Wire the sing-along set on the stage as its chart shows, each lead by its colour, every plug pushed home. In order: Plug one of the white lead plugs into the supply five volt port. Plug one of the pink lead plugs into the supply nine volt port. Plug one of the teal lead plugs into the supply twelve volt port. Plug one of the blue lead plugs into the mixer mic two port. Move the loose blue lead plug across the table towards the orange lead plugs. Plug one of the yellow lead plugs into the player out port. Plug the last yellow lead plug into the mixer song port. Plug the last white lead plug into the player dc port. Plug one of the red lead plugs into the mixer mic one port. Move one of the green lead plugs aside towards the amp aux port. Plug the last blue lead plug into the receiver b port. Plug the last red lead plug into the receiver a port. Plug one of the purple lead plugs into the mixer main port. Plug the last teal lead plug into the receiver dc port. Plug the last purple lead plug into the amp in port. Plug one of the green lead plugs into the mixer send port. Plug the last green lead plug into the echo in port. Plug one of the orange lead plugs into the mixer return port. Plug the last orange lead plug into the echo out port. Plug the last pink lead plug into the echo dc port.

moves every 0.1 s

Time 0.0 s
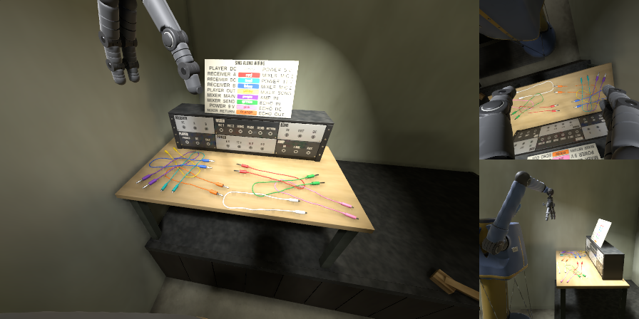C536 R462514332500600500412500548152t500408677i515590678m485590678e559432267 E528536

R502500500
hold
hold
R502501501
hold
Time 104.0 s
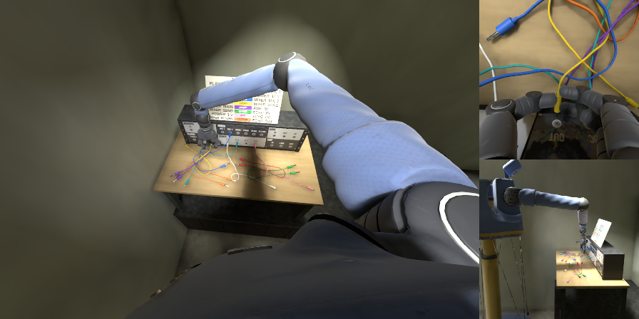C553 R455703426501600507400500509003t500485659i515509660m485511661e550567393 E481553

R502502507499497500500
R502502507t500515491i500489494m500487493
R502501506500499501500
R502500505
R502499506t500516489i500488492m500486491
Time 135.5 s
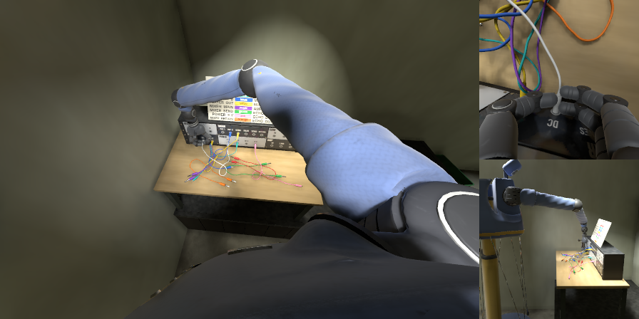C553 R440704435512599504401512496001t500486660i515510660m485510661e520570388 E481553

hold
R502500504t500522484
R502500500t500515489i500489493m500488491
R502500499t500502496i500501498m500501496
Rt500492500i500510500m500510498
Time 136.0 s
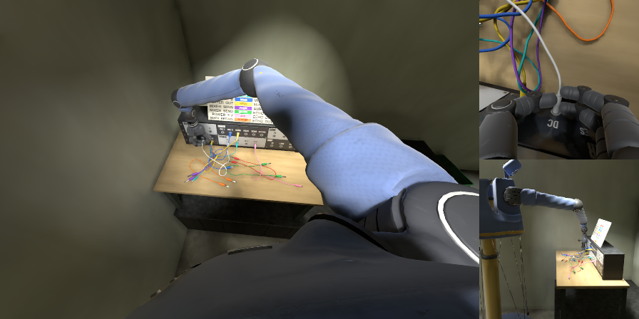C553 R440704434512599504401512496003t500485658i515511659m485511660e520570387 E481553

Rt500491501i500511501m500512500
Rt500491501i500510501m500511501
Rt500497500i500504501m500504501
Rt500500499i500501500
hold
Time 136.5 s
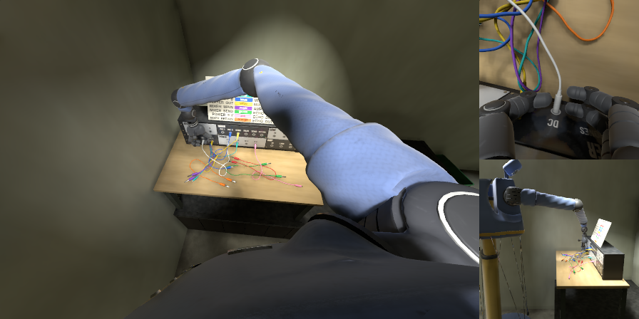C553 R440704434512599505401512496022t500477659i515521660m485521660e521570387 E481553

hold
hold
R501502499501502500500
R502503499502504500500
R502504499502506500500
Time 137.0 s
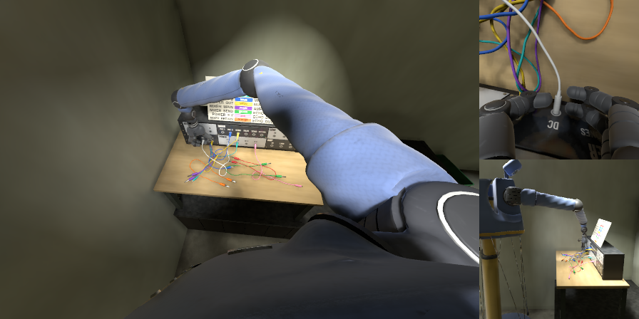C553 R441704434512599506401512500021t500477658i515521660m485521660e521570387 E481553

R502503500502506500500
hold
hold
hold
Rt500505500i500495500m500495500
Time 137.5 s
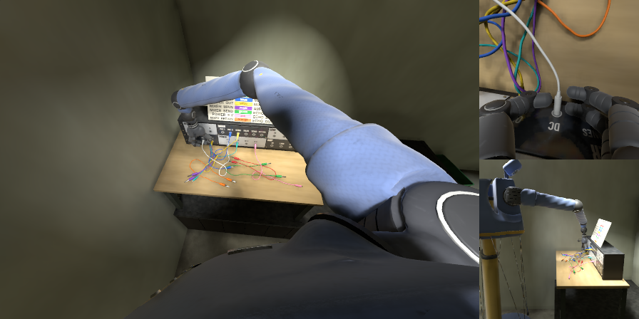C553 R441705435512599507401512505021t500478658i515521660m485521660e521571387 E481553

hold
Rt500505500i500495500m500495500
Rt500503500i500495500m500495500
Rt500498500i500495500m500495500
Ri500495500m500495500
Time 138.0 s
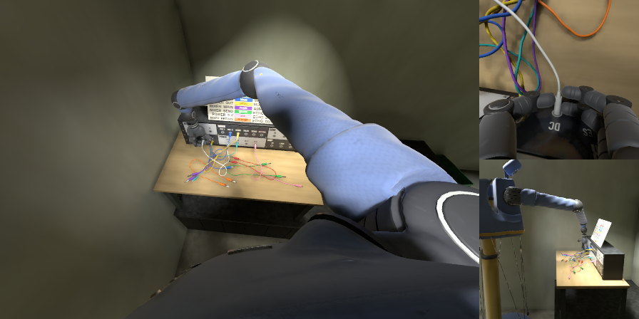C553 R440705435512599507401512504009t500481659i515513660m485514661e521571387 E481553

Ri500495500m500499500
Ri500495500
Rt500504499i500498499m500496498
Rt500513494i500492495m500489494
Rt500520489i500486491m500483491
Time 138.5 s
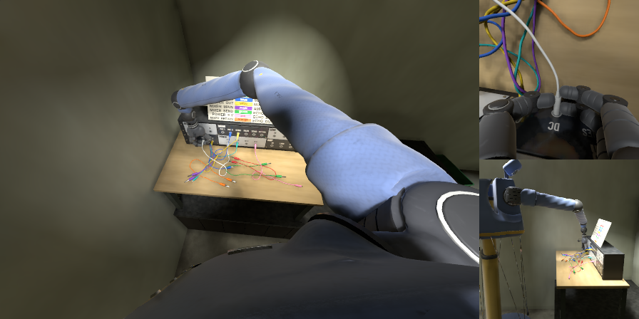C553 R441705435512599507401512504004t500483658i515509659m485511660e521571387 E481553

Rt500521487i500484490m500482489
Rm500482490
hold
hold
R502500501
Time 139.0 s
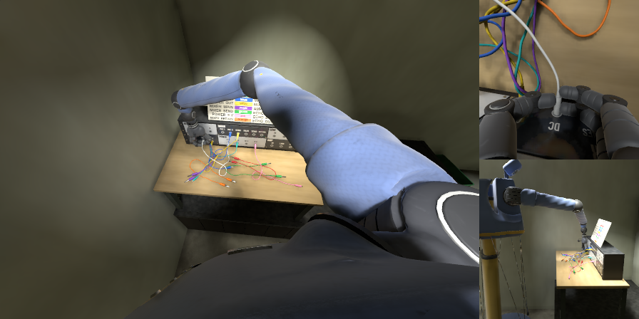C553 R441705435512599507401512504003t500484658i515509659m485511660e521571387 E481553

R502500503
R503500506
R503500508
R503500510
R503501512
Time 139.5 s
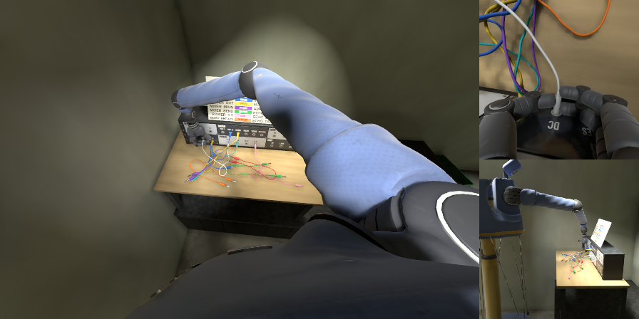C553 R440705436512599506401512504003t500484658i515509659m485511660e520572388 E481553

hold
hold
R502501505
R501501499t500514492i500490494m500489493
R501501499499499500500t500502498i500502499m500501498
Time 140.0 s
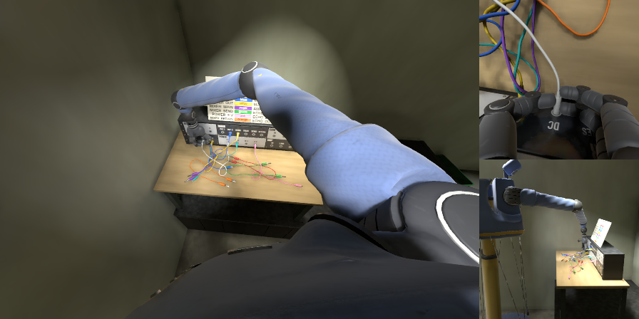C553 R440705435512599507401512505004t500484658i515510659m485511660e520572387 E481553

Rt500494501i500511501m500509500
Rt500493501i500512501m500510500
R501499498t500493502i500510501m500509501
R500492494t500497500i500504500e489495497
R499483490500500501500m500501500e494489500
